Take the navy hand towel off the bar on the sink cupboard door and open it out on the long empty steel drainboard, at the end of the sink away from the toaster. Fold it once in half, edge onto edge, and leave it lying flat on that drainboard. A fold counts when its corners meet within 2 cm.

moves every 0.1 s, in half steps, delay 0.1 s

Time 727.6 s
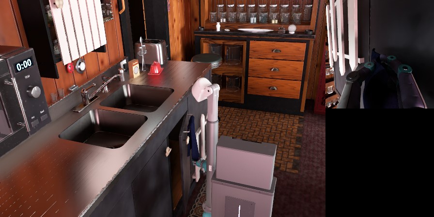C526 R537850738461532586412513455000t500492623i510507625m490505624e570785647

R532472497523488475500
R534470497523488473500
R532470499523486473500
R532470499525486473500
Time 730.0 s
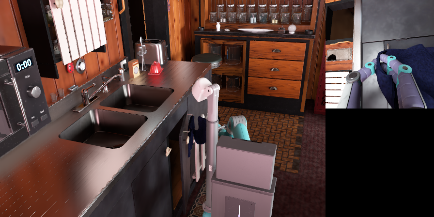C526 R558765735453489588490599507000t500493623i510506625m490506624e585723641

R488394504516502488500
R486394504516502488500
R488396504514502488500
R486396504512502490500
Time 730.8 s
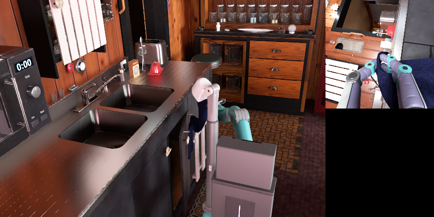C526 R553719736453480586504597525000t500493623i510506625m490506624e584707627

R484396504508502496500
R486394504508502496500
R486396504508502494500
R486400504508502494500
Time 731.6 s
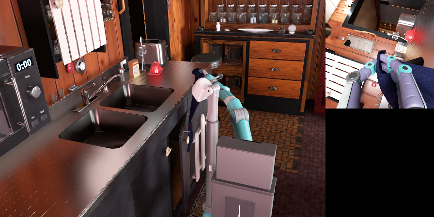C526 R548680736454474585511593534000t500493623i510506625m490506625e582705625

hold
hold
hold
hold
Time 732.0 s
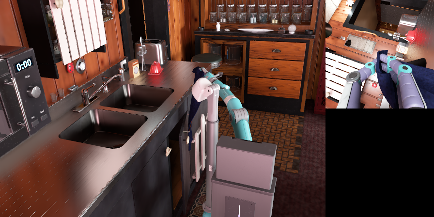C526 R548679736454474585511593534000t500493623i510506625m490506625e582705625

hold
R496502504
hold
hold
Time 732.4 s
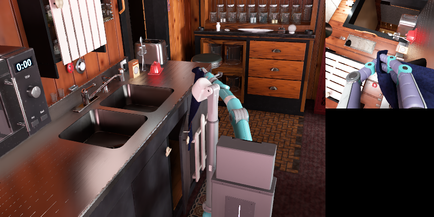C526 R548679736454474585511593534000t500493623i510506625m490506625e582706625

hold
hold
hold
hold
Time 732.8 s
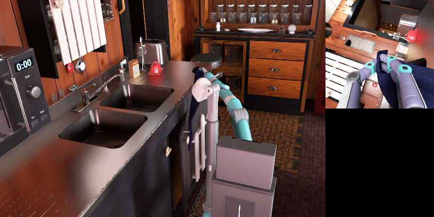C526 R548679736454474585511593534000t500493623i510506625m490506625e582706625

R496496502
R496488502e510476488
R498480504e512464488
R498472504e512456488
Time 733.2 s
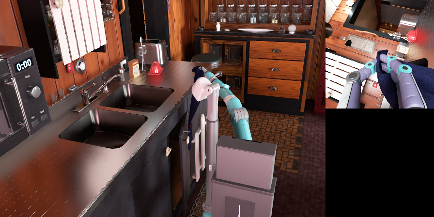C526 R548677736454474585511593534000t500493623i510506625m490506625e582703625

R498468504e512452488
R496460504e512448488
R498450502e512446490
R498446502e512448490
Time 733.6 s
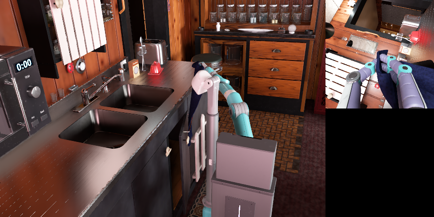C526 R548668736454474585511593534000t500493623i510506625m490506625e582695626

R498454504e512448490
R498456504e512446490
R498458504e512446488
R498460502e512446488
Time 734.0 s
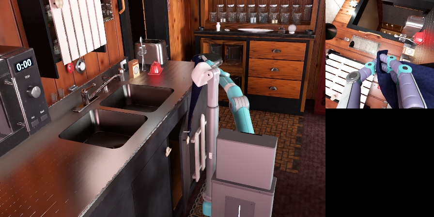C526 R548658736454474585511593534000t500493623i510506625m490506625e582686626

R496462504e512448488
R496462504e512448488
R496462504e512446488
R498460504e512444486
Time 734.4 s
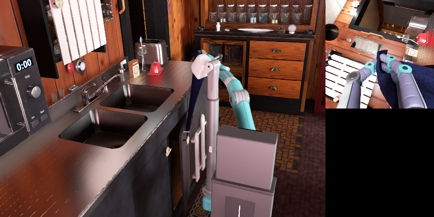C526 R548649736454474585511593534000t500493623i510506625m490506625e581677626

R498456504e512444488
R498458504e512444486
R498456504e512444486
R498458504e512444486
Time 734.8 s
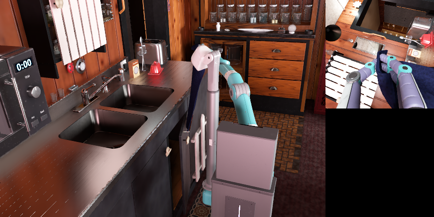C526 R548640736454474585511593534000t500493623i510506625m490506625e581668626

R498458504e512444486
R496460504e512444486
R496458504e512444486
R496456504e514444486
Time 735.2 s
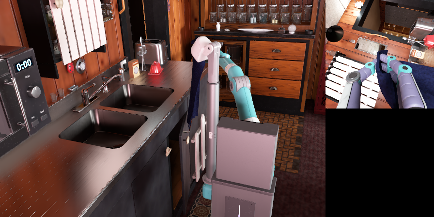C526 R548631736454474585511593534000t500493623i510506625m490506625e581659626

R498456504e514444486
R498460504e514444486
R498458504e514444486
R496458504e514444486
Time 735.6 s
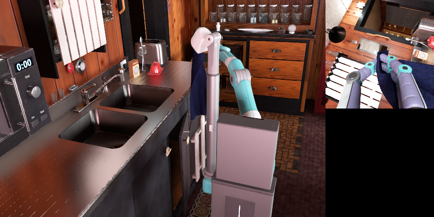C526 R548621736454474585511593534000t500493623i510506625m490506625e581650626

R496458504e514444486
R496458504e514444486
R498460504e514444486
R498462504e514444484
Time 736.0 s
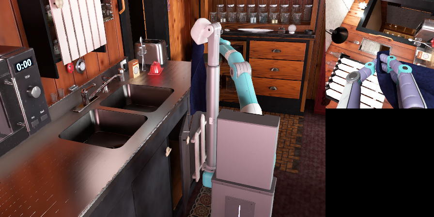C526 R548612736454474585511593534000t500493623i510506625m490506625e581641626

R498460504e514444486
R496460504e514444486
R496466504e514444484
R496474504e514446484
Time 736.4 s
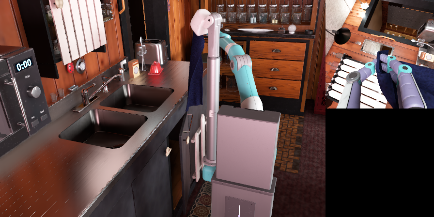C526 R548604736454474585511593534000t500493623i510506625m490506625e581632626

R498482504e514458484
R498490504e514472484
hold
hold
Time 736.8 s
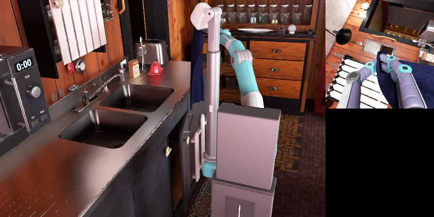C526 R548602736454474585511593534000t500493623i510506625m490506625e581628626

hold
hold
hold
hold
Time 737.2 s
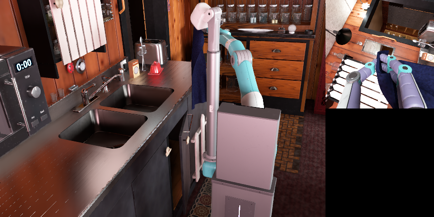C526 R548601736454474585511593534000t500493623i510506625m490506625e581628626

hold
hold
hold
hold
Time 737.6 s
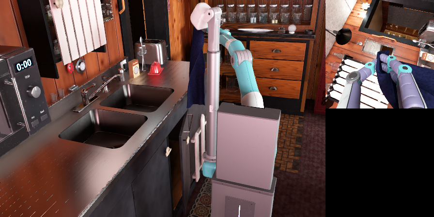C526 R548601736454474585511593534000t500493623i510506625m490506625e581628626

hold
hold
hold
hold
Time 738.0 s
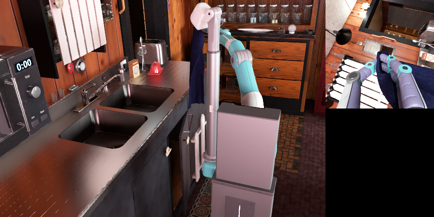C526 R548601736454474585511593534000t500493623i510506625m490506625e581628626

hold
hold
hold
hold
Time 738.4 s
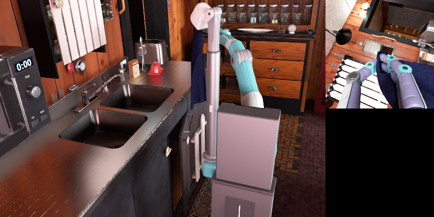C526 R548601736454474585511593534000t500493623i510506625m490506625e581628626

hold
hold
hold
hold
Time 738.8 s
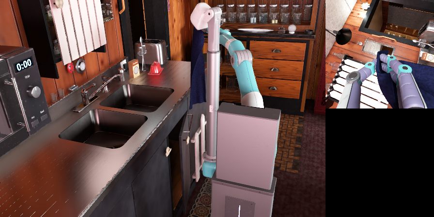C526 R548601736454474585511593534000t500493623i510506625m490506625e581628626

hold
hold
hold
hold
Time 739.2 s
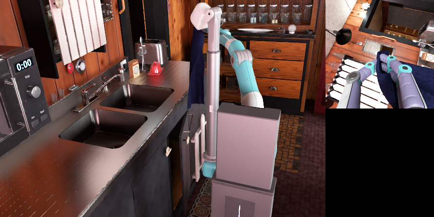C526 R548601736454474585511593534000t500493623i510506625m490506625e581628626

hold
hold
hold
hold
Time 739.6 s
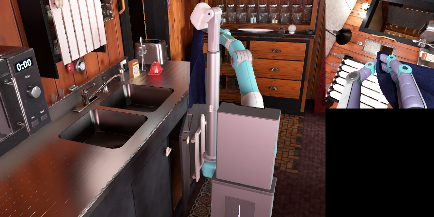C526 R548601736454474585511593534000t500493623i510506625m490506625e581628626

hold
hold
hold
hold
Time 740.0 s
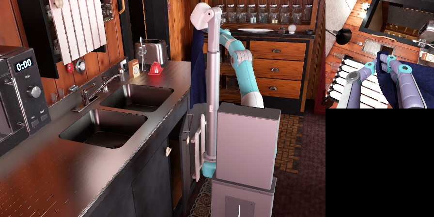C526 R548601736454474585511593534000t500493623i510506625m490506625e581628626

hold
hold
hold
hold
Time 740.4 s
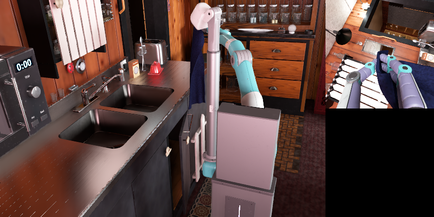C526 R548601736454474585511593534000t500493623i510506625m490506625e581628626

hold
hold
hold
hold
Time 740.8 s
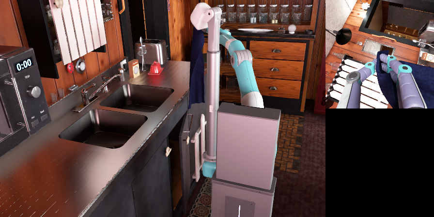C526 R548601736454474585511593534000t500493623i510506625m490506625e581628626

hold
hold
hold
hold
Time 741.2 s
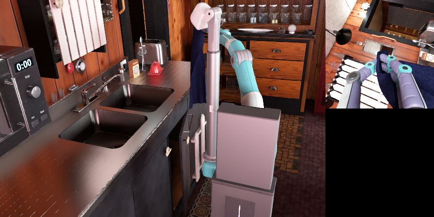C526 R548601736454474585511593534000t500493623i510506625m490506625e581628626

hold
hold
hold
hold
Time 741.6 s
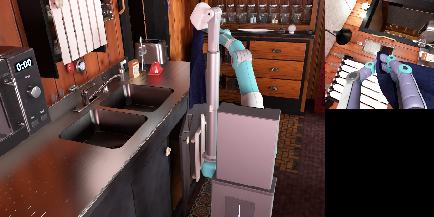C526 R548601736454474585511593534000t500493623i510506625m490506625e581628626

hold
hold
hold
hold
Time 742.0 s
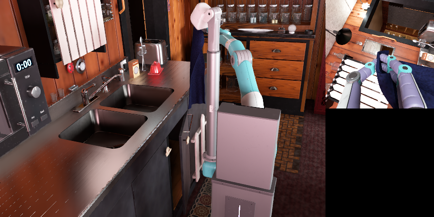C526 R548601736454474585511593534000t500493623i510506625m490506625e581628626

hold
hold
hold
hold
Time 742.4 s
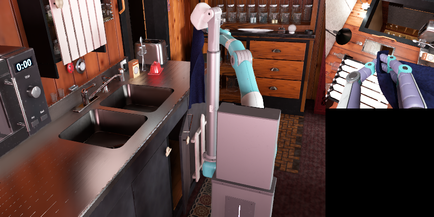C526 R548601736454474585511593534000t500493623i510506625m490506625e581628626

hold
hold
hold
hold
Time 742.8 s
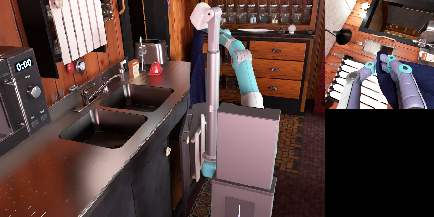C526 R548601736454474585511593534000t500493623i510506625m490506625e581628626

hold
hold
hold
hold
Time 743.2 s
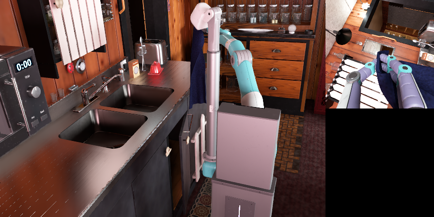C526 R548601736454474585511593534000t500493623i510506625m490506625e581628626

hold
hold
hold
hold
R494498500
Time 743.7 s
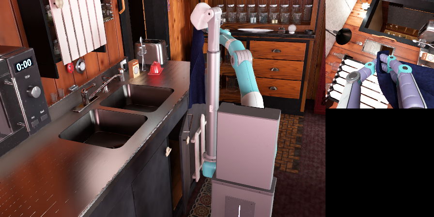C526 R548601736454474585511593534000t500493623i510506625m490506625e581628626

R490494496502498498500
R488490490
R484486484502498498500
R481480477504496498500
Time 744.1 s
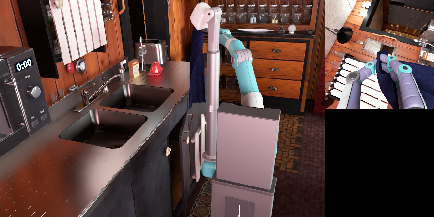C526 R546599733453474584511593536000t500493623i510506625m490506625e581626624

R479474471504494496500
R475472465504494496500
R471468459504492496500
R463466453506492496500
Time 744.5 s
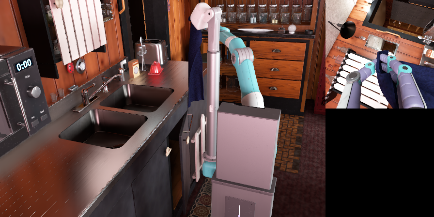C526 R542593725448472581512591539000t500493623i510506625m490506625e581623618

R459466447508490494500
R454466441508488494500
R448466435508488494500
R444470430508488494500
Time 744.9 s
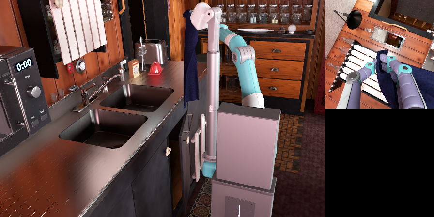C526 R533585712441470575512588545000t500493623i510506625m490506625e580618610

R440470428510486496500
R438474426510484496500
R434478426510484494500
R432484426510484494500
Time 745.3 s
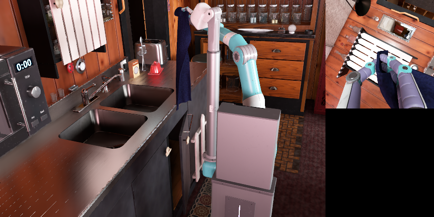C526 R520579696433467566510585552000t500493623i510506625m490506625e579615601

R430490426510484496500
R428494424510484496500
R426498424510482496500
R424500424510482496500
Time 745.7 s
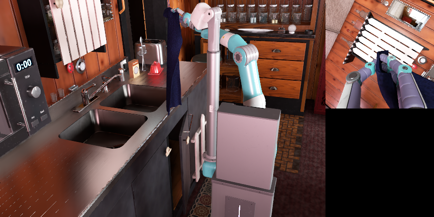C526 R506577679425464556506580559000t500493623i510506625m490506625e579613595

R422502426510482496500
R422502424512482496500
R422502424512482498500
R424502424510482498500
